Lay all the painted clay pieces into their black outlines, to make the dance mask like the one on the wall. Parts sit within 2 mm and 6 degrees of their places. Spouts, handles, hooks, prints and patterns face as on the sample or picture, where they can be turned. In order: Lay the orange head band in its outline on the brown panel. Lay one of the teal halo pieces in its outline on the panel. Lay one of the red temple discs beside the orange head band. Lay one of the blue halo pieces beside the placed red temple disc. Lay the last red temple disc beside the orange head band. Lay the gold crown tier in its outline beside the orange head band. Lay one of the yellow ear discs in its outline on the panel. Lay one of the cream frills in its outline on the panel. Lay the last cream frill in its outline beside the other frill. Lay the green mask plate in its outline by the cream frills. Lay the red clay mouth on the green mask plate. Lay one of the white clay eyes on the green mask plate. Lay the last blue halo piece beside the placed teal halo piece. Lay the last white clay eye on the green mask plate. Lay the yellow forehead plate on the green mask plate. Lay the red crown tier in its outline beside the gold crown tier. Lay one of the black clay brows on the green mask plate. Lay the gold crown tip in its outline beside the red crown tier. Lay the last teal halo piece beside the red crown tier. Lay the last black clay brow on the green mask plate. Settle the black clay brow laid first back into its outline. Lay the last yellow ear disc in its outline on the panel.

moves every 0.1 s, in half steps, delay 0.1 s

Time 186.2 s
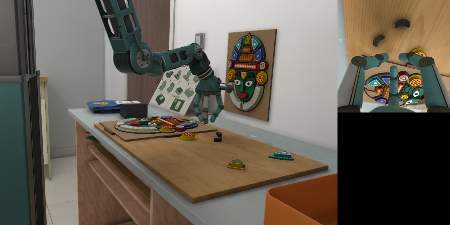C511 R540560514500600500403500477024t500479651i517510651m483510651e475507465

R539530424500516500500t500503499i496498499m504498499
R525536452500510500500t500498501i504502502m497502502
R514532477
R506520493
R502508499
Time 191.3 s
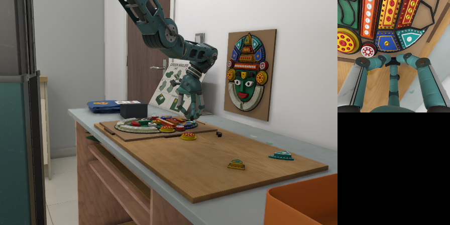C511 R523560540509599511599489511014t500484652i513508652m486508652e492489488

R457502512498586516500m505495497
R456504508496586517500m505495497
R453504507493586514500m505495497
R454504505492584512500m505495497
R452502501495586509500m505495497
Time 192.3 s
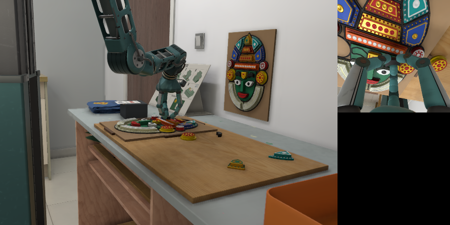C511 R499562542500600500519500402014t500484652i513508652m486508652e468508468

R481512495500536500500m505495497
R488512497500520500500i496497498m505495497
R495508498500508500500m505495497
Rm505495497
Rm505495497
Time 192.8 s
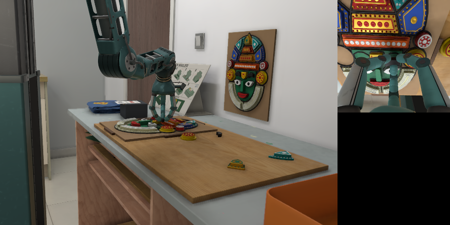C511 R496564541500600500501500400015t500484652i513508652m486508652e464509465

Rm505495497
Rt500504498m505495497
Rm505495497
R502504499498500501500m505495497
R502512499497500503500m505495497
R503516501m505495497
R501514502m505495497
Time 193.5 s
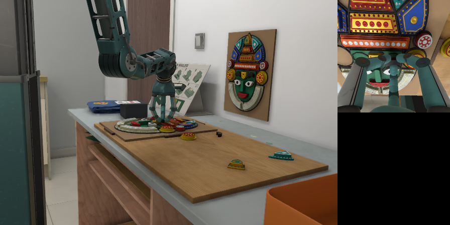C511 R497565541499600499501499400014t500484651i513508652m486508652e465509466

R501512502501500502500m505495497
R500508500m505495497
R500504500m505495497
Rm505495497
Rm505495497
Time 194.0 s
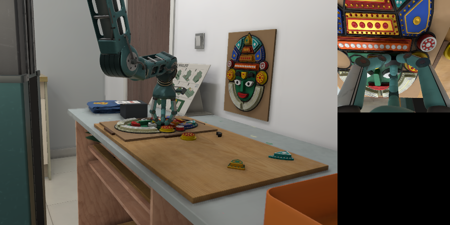C511 R497568541498600499501499400014t500484651i513508652m486508652e465509466

Rm505495497
Rm505494497
Rm505494497
Rm505494497
R499502498m505494497
Rm505494497
Rm505494497
Rm505494497
Rm505494497
Rt500503499i497498499m504496498
Rt500501500i499499500m501499500
Rt500499500i501500500m499500500
R500500500t500499500i501501500m499501500
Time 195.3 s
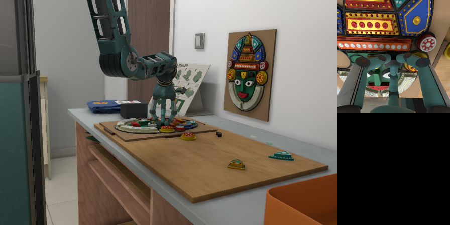C511 R497568541498600499501499400016t500484652i513508652m485508652e465509466

R500498500t500501499i500500499m501500499
R500492500t500500499i501500500m500500499
R500482500t500498500i502501500m499501500
R503468497t500497500m498501500
R506460489t500497500i503501500m498501500
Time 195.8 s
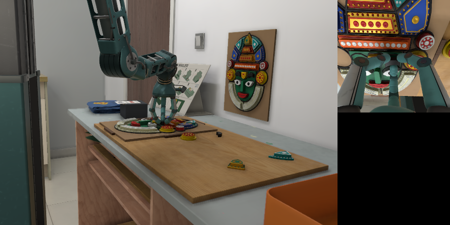C511 R497564540498600499501499400020t500482652i516509652m484509652e465509466

R520470461499502498500t500492500i508504500m493504500
R536486432t500488501i511506501m489506501
R547496408500504500500
R552498394500508500500
R556500388499510498500i503502500
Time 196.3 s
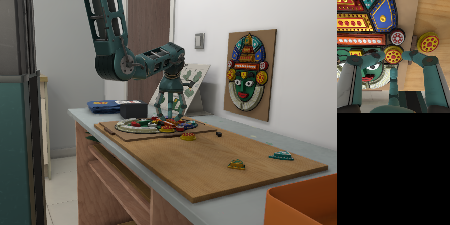C511 R506560522499600500498500400044t500469652i526515652m474515653e463511456

R558500388499512498500t500499500
R558500388499514498500
R559502389499516498500
R559502389497516499500
R558500388497518499500
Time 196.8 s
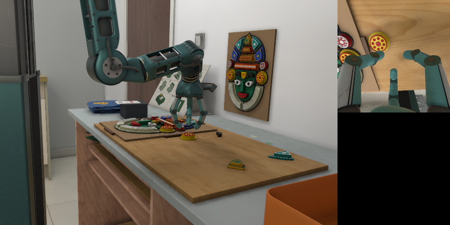C511 R522560493500600500485500401046t500468652i527516652m473516653e460512447

R556500388497518499500
R558500388498518501500
R559500389498518501500
R561500389497518499500
R559502389497516499500
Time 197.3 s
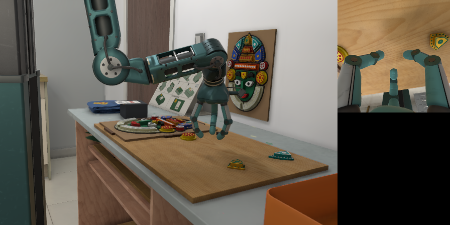C511 R537560463500600500469500405046t500468652i527516652m473516653e466512444

R557504395497512499500
R547510412500510500500
R536516432500508500500
R521520458
R509518481497502499500
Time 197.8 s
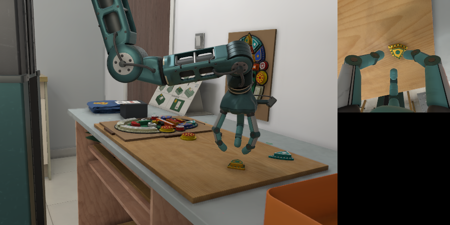C511 R547562443500600501461501408046t500468652i528516652m473516653e475509439

R502512495
hold
R500500500
hold
hold
hold
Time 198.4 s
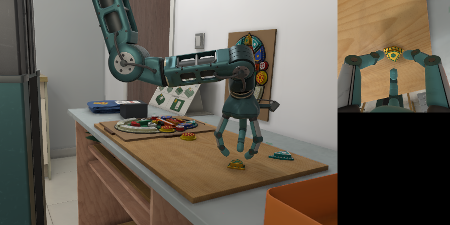C511 R548564441500600500461500408046t500468652i528516652m473516653e476509439

R501512502
R501526502
R501530502
R500524500t500503500i498499500m503498499
R500516500t500505500i496498500m505497499
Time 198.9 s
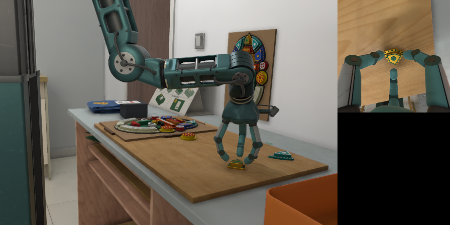C511 R548569442500600500461500408046t500468652i528516652m473516653e476509439

R500510500m505497500
Rt500505500i496498500m504498500
R500502500t500504500i496498500m503498500
Rt500501499i498499499m502499499
Rt500504498i494497497m506496497
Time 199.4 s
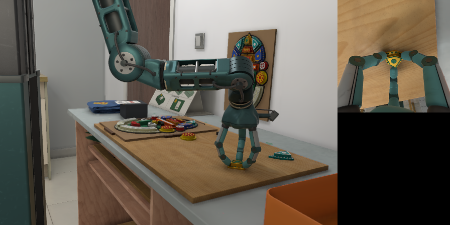C511 R548571442500600500461500408036t500474653i523514653m477513653e476509439

Rt500505498i494496497m507496497
hold
Rt500503499i496498499m504497499
Rt500503499m505497499
Rm504497499
Ri495497498m505497498
R500500500t500504499i494497498
R500494500t500505499m506496498
R500484500t500504499i495497498m505497498
R500468504500494500500t500503499i496498499m504498499
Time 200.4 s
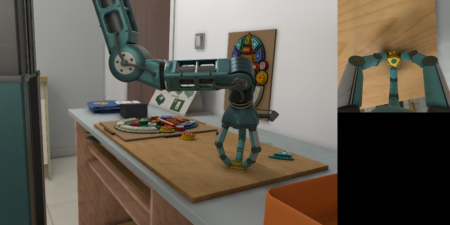C511 R548570442500600500461500408035t500474652i523513652m478513652e476509439

R498458512500486500500
R496458526500466496500
R492466541500446489500
R489476550496434476500
R486484554494430461500t500504499i495497498m506497498
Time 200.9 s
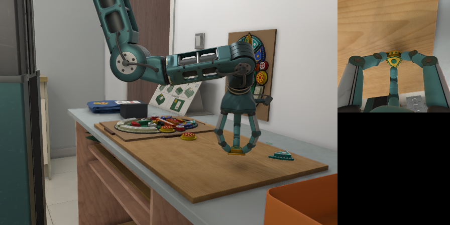C511 R547561448506600500489501401035t500474652i523513652m478513652e475509441

R483490555493426455500t500504498i494497497m507496497
R483492555491424454500t500505498i493496497
R486492558487424455500i494497498
R487490560482422460500
R487492565477420466500i494497498
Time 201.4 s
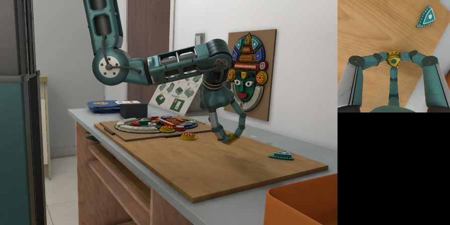C511 R544558463543590508552483416035t500475652i523513652m478513652e462512444

R487496567474418470500
R486498569470418476500
R486496569466418478500
R488496568464420478500
R488498568465420480500
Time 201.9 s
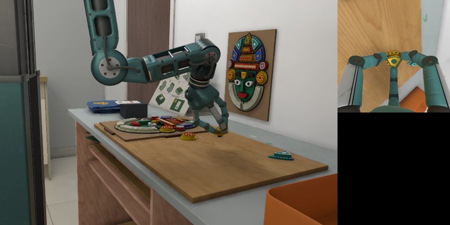C511 R540557481553582522584450480035t500475652i523513652m478513652e463512447

R487500571465420480500
R487500571463420479500
R487500571462420477500
R487500571464420477500
R488500573464420478500
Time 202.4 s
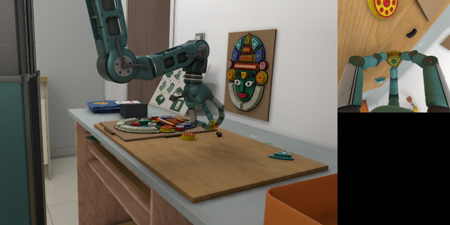C511 R537557500549581533560442555035t500475652i523513652m478513652e466511454

R488500573463422479500
R488500573461420480500
R488502573461420484500
R487506571459422492500
R489506570455422498500
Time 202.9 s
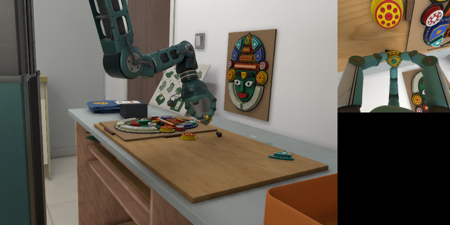C511 R534557519537586535494464593035t500475652i523513652m478513652e470508466

R490506568454424505500
R491508565455428511500
R492508562458430514500
R491506560463430516500
R491504560470430515500
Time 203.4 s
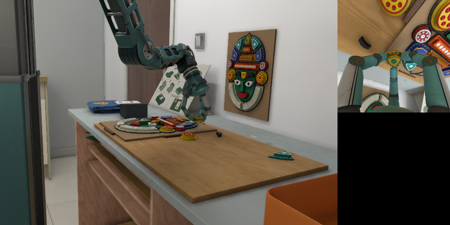C511 R530560536512598515435497576035t500475652i523513652m478513652e478496487

R489504559475428513500
R491502554483434507500
R491502545491444504500
R494502531496462502500
R495500519500478500500
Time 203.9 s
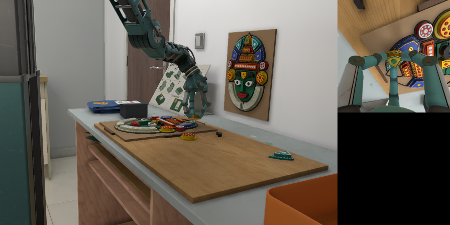C511 R528560550500600500404500528035t500475652i523513652m478513652e481486498

R498500510502490499500t500503499i496498499m504498499
hold
hold
Rm505498498
R499500498500500500500
